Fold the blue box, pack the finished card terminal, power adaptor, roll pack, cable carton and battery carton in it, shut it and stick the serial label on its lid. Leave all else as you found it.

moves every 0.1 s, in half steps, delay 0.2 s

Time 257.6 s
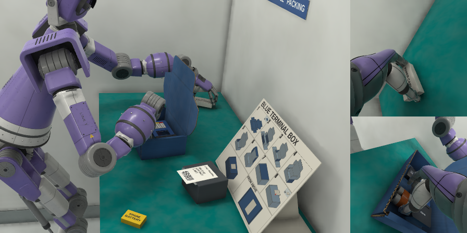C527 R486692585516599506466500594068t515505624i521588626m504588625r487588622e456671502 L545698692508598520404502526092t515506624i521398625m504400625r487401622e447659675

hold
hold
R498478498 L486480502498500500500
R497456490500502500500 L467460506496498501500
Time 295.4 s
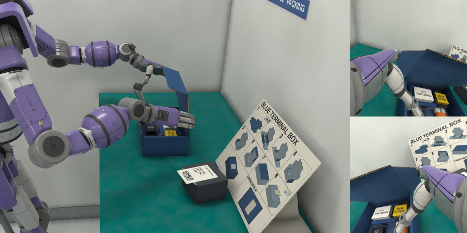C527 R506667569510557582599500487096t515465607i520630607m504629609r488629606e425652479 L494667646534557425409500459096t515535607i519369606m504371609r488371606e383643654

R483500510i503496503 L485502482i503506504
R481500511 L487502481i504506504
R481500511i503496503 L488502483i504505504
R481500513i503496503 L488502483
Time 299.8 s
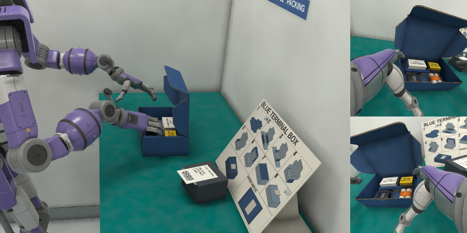C527 R478682577501571571600500498096t515465607i521627609m504629609r488629606e412658480 L470682631522571433405501470096t515535607i521373609m504371609r488371606e361647656

R496510499496498501500 L496510503
R500502500
hold
hold
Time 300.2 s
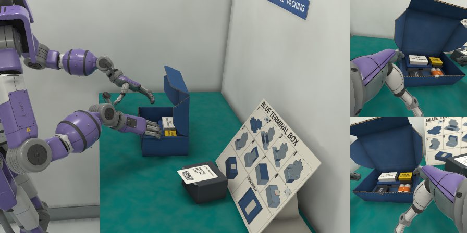C527 R477685576500573568600500500096t515465607i521628608m504629609r488629606e412658480 L469685631520573435404500472096t515535607i521372608m504371609r488371606e361647656

R510486472496498497500t500503504i500497503m500496504r500495504 L502486532504504499500t500496505i500504504m500504504r500505504
R521470445491494493500t500509508i500491508m500490508r500490508 L504472562510506497500t500490508i500509508m500510508r500510508
R530464440491492493500t500511509i500489509m500488509r500488509 L511466569512508496500t500488509i500512509m500512509r500512509
R533468447491492493500t500511507i500488509m500488509r500488509 L518470560512508496500t500490506i500513509m500512509r500512509
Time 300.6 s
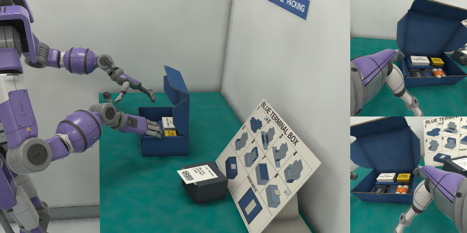C527 R479682570500575566600498502096t515468611i521625611m504625613r488625609e414654474 L469682638519575437403502474096t515531612i521375612m504375613r488375610e362644659

R536466455489492493500i500487508m500488508r500488508 L525468551512508496500t500494504i500513509m500512508r500512508
R537464463489492493500t500504502i500487507m500488506r500488506 L530468542512508496500t500496502i500512507m500512507r500512506
R543464472489490491500t500503502i500487506m500487504r500487504 L537466535513508494500t500497502i500512505m500513504r500513503
R552462479489490489500t500504503i500489504m500488502r500488502 L547462532515510494500t500496503i500512503m500513502r500512501
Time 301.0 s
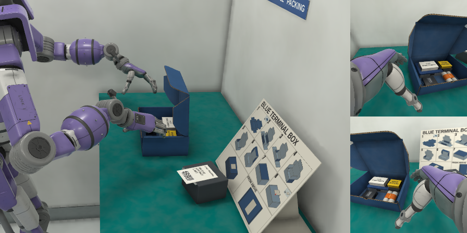C527 R487675560500580560599493509096t515479618i521610622m504610624r488610620e421645465 L474676650517580442402507481096t515521618i521391623m504390624r488390620e369640661

R557462486489490491500t500507504i500491502m500490501r500489500 L551462532516510496500t500492504i500510501m500512500r500511500
R563462490487490492500t500509504i500490500m500488500r500488500 L552462529515510494500t500491504i500510500m500512500r500513500
R564464496487490492500t500513504i500490500m500488500r500489500 L558464525515510494500t500487503i500511500m500512500r500513500
R563468504487490490500t500513502i500490499m500488500r500488500 L561468518517510494500t500488502i500512500m500512500r500513500
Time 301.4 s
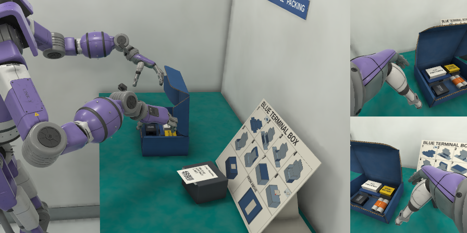C527 R499667556502585552598487518095t515486622i521596626m504595625r488595621e431637465 L485668657516585450401513490093t515513623i521405625m504406625r488406621e382635661

R566472513487490490500i500489500m500489500r500490500 L566472509517510494500t500491501i500511500m500510500r500506500
R567476521487490490500t500510500i500491500m500495500r500495500 L569476503516508496500t500490500i500504500m500505500r500505500
R562480526487490490500t500511500m500496500r500497500 L568478493517510494500t500489500i500503500m500503500
R548484530487492490500t500512500e540484543 L554484483517510494500t500489500
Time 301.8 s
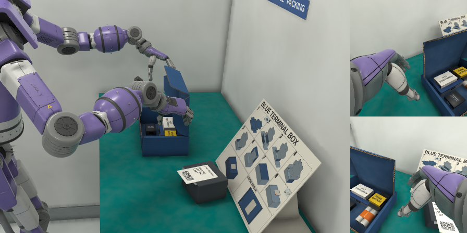C527 R514661558504590543595482527068t515500624i521583626m504582625r488582622e441633473 L499661660516590459402518499067t515500625i521418626m504418625r488417621e399627657

R528484543491494491500t500507500m500499500 L537486463514506496500t500497500i500501500
R509486553493494495500t500508500i500494499m500497499 L523486448508504497500t500491500i500507499m500504499
R499494536t500501500i500499500m500500499 L509492464504502497500t500499500i500501500m500500499
R498498514500500498500t500504500i500498500m500499500 Lt500496500m500499500
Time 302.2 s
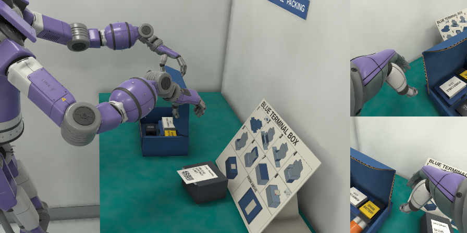C527 R521657568507593536591480535051t515512625i521578625m504579625r488581622e449631483 L509658652517593467402521507052t515489625i521422625m504421625r488419621e406623652

Rt500501500i500503501m500501501 L500500500
R500500500t500501500i500502500
Rm500501500 L502500498
R499500508 L503500490
